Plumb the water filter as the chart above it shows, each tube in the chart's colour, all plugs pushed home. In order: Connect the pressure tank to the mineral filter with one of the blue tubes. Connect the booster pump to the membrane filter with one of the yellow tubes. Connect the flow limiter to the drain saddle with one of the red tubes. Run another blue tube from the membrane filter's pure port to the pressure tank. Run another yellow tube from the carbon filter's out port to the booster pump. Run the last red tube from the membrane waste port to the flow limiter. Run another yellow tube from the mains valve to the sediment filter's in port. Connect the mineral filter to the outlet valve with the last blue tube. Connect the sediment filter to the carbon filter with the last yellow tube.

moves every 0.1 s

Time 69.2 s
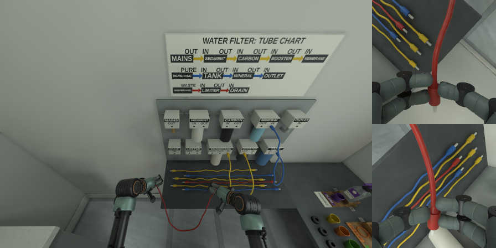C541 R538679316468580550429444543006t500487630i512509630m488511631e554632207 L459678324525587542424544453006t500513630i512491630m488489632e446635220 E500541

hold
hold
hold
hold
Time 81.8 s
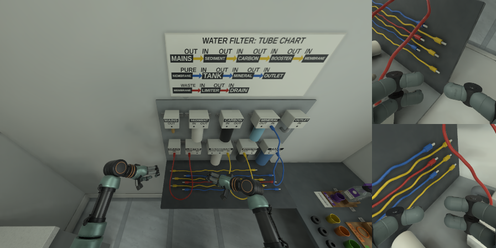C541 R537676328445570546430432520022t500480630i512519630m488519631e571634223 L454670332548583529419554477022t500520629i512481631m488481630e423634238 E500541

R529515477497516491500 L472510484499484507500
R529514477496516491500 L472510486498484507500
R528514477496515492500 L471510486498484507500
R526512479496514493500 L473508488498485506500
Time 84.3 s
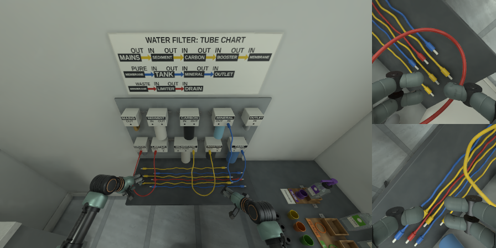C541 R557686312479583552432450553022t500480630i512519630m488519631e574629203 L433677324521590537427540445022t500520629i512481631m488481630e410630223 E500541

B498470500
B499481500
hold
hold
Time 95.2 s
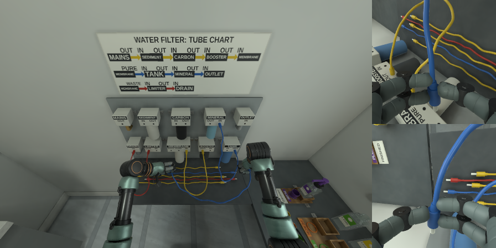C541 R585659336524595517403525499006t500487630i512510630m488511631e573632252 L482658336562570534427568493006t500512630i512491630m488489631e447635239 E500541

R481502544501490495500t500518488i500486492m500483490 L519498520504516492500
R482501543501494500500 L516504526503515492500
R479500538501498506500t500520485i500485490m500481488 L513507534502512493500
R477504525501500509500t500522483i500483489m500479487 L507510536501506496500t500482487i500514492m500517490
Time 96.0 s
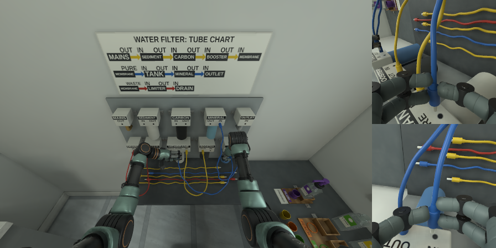C542 R569666358514597521402517490006t500487630i512510630m488511631e560627268 L490666358577560521437577513005t500512630i512491630m488489631e444628265 E500541

R500504499500500501500 Lt500481486i500514491m500518489
L500500499t500483488i500513492m500517490
R500499499
hold
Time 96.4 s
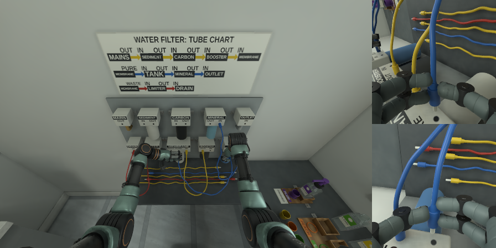C541 R569667358514597521402516490006t500487630i512510630m488511631e560627268 L490667358577560521437576513006t500512630i512491630m488489631e444628266 E500541

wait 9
R500499499
hold
hold
hold
hold
hold
hold
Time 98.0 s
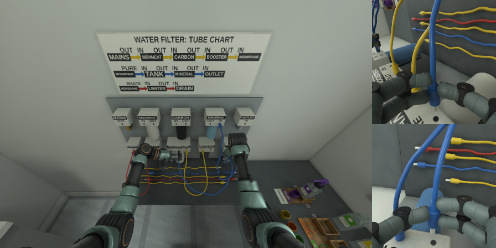C541 R569667358514597521402516490006t500487630i512510630m488511631e560627268 L490667358577560521437576513006t500512630i512491630m488489631e444628266 E500541

R498496506498501500500 L498496504
R497495512497501500500 L497494509
R497496513 L498496510499500500500
R499499508 L500499508
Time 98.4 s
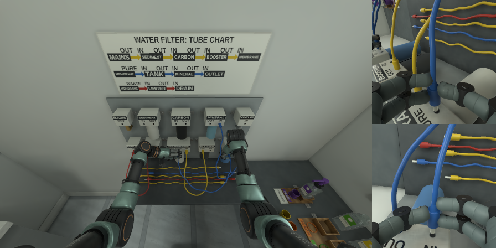C541 R568666362514597518402516490006t500487630i512510630m488511631e560624273 L490666361577560521437576513006t500512630i512491630m488489631e443626269 E500541

R500500505 L502500505
R501501503 L503500503
R501500502 L502500502
R500499503 L500499503
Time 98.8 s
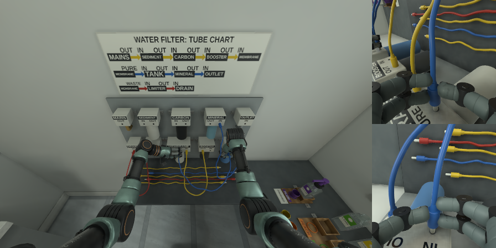C541 R568667364514597518402516490006t500487630i512510630m488511631e560623275 L490666364577560521437576513006t500512630i512491630m488489631e444625272 E500541

R500499506 L499498506
R500499507 L499498507
R500498506t500519486i500485491m500482489 L500498506501499500500t500481486i500515491m500518489
Rt500521485i500484490m500480488 Lt500479484i500516490m500520488
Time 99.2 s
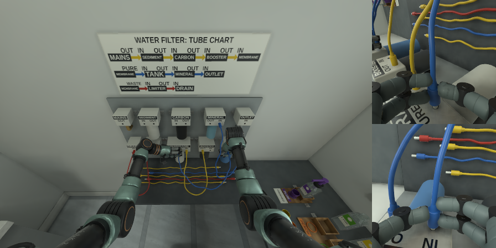C541 R568667367514597518402516490006t500487630i512510630m488511631e560621278 L490667366577560521437577512006t500512630i512491630m488489631e444624275 E500541

Rt500523482i500482488m500479486 Lt500477482i500518488m500522486
hold
hold
hold
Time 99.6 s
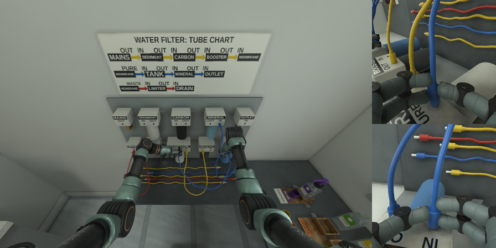C541 R568667367514597518402516490006t500487630i512510630m488511631e560621278 L490666366577560521437576512005t500512630i512491630m488489632e444624275 E500541

hold
R499499504 L499498504
R499499508 L499498508
R499498512 L499498512
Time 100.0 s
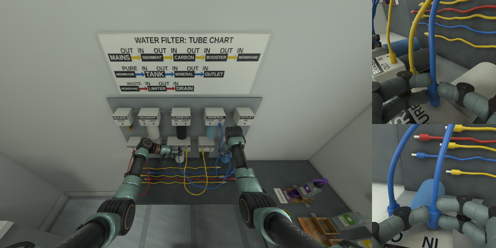C541 R568667369514598517402516490006t500488630i512510630m488511631e560621280 L490667368577560521437577512005t500512630i512491630m488489632e443623277 E500541

R499498516 L499498516
R499499518 L499498519
R500499519 L499497521
R499499517 L499497521
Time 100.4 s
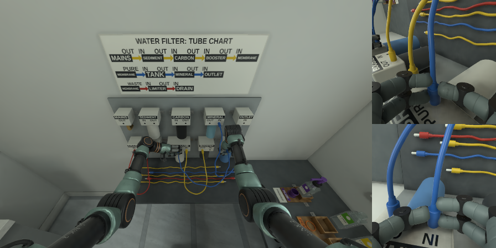C541 R568667372514598517402516490006t500488630i512510630m488511631e560618285 L490667371577560520437577512006t500512630i512491630m488489632e443621283 E500541

R499498517
hold
hold
R500498511 L500499511
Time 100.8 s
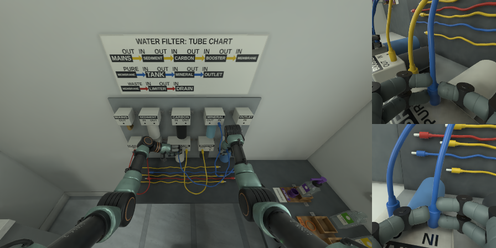C541 R568667373514598517402516490006t500488630i512510630m488511631e560618286 L490667372577560520437577512006t500512630i512491630m488489632e443620284 E500541

R500498505 L500499505
R500499502 L500499502
R500499500t500522483i500482489 L500499500m500521486
R500499500t500516488i500488493m500485491 L500499500t500484487i500512492m500515490
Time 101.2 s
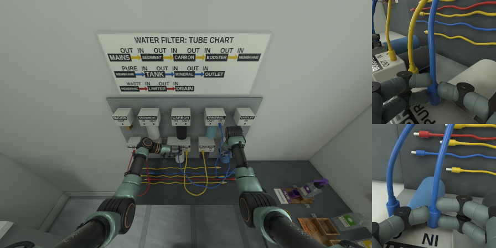C541 R568667369514597518402516490006t500487630i512510630m488511631e560620279 L490666368577560521437576512005t500512630i512491630m488489632e443623277 E500541

Rt500503496i500500498m500498496 Lt500497496i500500498m500502496
Rt500494499i500508500m500507499 Lt500507500i500491500m500493498
Rt500492500i500509501m500508500 Lt500508501i500490501m500492499
Rt500492501i500509501m500508500 Lt500508501i500491501m500492500
